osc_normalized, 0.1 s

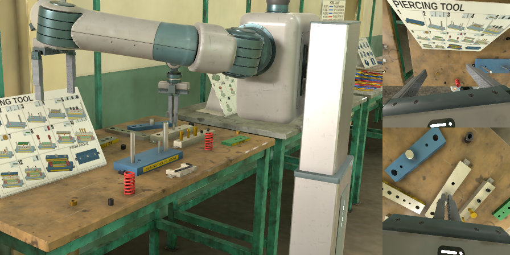R 633 -468 73, 0 0 -100, -96 -27 0, 8. L 648 257 300, 0 0 -100, 0 -100 0, 128. Base. Camera -373 1412 579, 43 -87 -24, -90 -44 3

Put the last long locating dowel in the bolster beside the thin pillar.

[0.000, 0.058, 0.092, 0.000, 0.000, 0.000, 0.99, 0.000, 0.000, 0.000, 0.000, 0.000, 0.000, -1.00, 0.000, 0.000, 0.000]
